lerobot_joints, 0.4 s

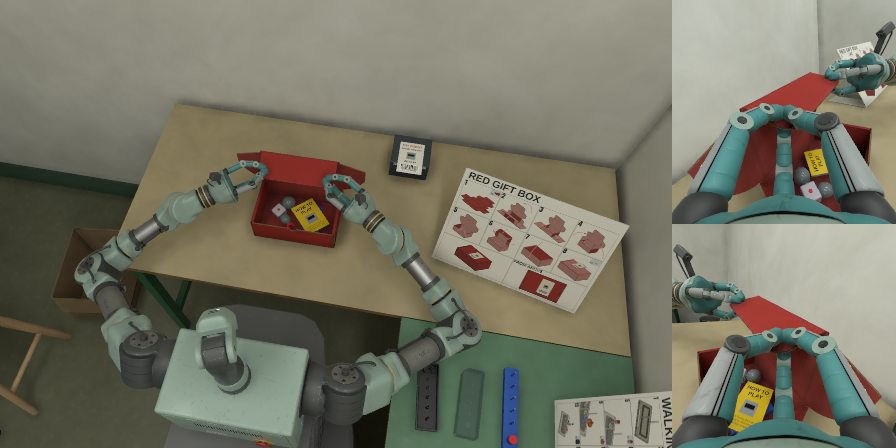R joints 54 49 -52 109 -80 12 -104, 591 -93 981, 56 82 13, 80 -50 -33, 0, tips 0 -8 146, 5 1 145, -9 5 146. L joints 53 47 -49 109 -83 14 -103, 592 91 982, 56 -82 13, -80 -49 33, 0, tips 0 5 146, 6 -4 146, -10 -5 145. Torso joints 198. Base. Camera -173 -234 2163, 47 8 -88, 16 -99 0
{"right_j1.pos": 54.3, "right_j2.pos": 48.7, "right_j3.pos": -52.0, "right_j4.pos": 109.4, "right_j5.pos": -79.8, "right_j6.pos": 11.6, "right_j7.pos": -104.3, "right_grip.pos": 0, "right_thumb_x.pos": 0.0, "right_thumb_y.pos": -8.3, "right_thumb_z.pos": 146.1, "right_index_x.pos": 4.6, "right_index_y.pos": 0.8, "right_index_z.pos": 145.4, "right_middle_x.pos": -8.8, "right_middle_y.pos": 4.7, "right_middle_z.pos": 146.5, "left_j1.pos": 52.8, "left_j2.pos": 47.4, "left_j3.pos": -49.3, "left_j4.pos": 109.1, "left_j5.pos": -82.9, "left_j6.pos": 13.8, "left_j7.pos": -103.3, "left_grip.pos": 0, "left_thumb_x.pos": 0.0, "left_thumb_y.pos": 5.1, "left_thumb_z.pos": 146.0, "left_index_x.pos": 5.6, "left_index_y.pos": -3.5, "left_index_z.pos": 145.7, "left_middle_x.pos": -9.7, "left_middle_y.pos": -5.4, "left_middle_z.pos": 145.2, "t1.pos": 197.6, "forward.pos": 0.0, "left.pos": 0.0, "turn_left.pos": 0.0}

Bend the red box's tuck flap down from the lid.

{"right_j1.pos": 69.1, "right_j2.pos": 52.8, "right_j3.pos": -63.5, "right_j4.pos": 111.3, "right_j5.pos": -100.8, "right_j6.pos": 17.7, "right_j7.pos": -64.0, "right_grip.pos": 2, "right_thumb_x.pos": 0.0, "right_thumb_y.pos": -10.8, "right_thumb_z.pos": 146.4, "right_index_x.pos": 7.0, "right_index_y.pos": 2.1, "right_index_z.pos": 145.7, "right_middle_x.pos": -11.2, "right_middle_y.pos": 6.1, "right_middle_z.pos": 146.9, "left_j1.pos": 65.5, "left_j2.pos": 51.1, "left_j3.pos": -58.4, "left_j4.pos": 111.2, "left_j5.pos": -103.1, "left_j6.pos": 21.0, "left_j7.pos": -65.2, "left_grip.pos": 2, "left_thumb_x.pos": 0.0, "left_thumb_y.pos": 7.4, "left_thumb_z.pos": 146.1, "left_index_x.pos": 8.2, "left_index_y.pos": -4.9, "left_index_z.pos": 146.0, "left_middle_x.pos": -11.9, "left_middle_y.pos": -7.1, "left_middle_z.pos": 145.4, "t1.pos": 198.2, "forward.pos": -0.1, "left.pos": 0.0, "turn_left.pos": 0.0}
